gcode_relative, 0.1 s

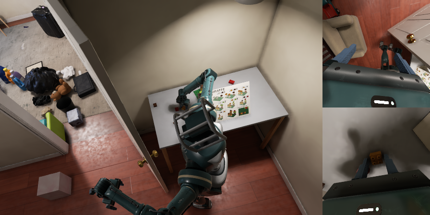R 240 -523 26, -1 0 -100, -96 28 0, 44. L 431 367 491, 0 0 -100, 0 -100 0, 110. Base. Camera -2 508 1625, 23 -52 -82, -97 -20 -14

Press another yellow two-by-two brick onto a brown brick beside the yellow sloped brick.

T1 G91 G1 X0.6 Y-0.2 Z-1.8 A-0.1 B-0.1 C0.0 S3.9
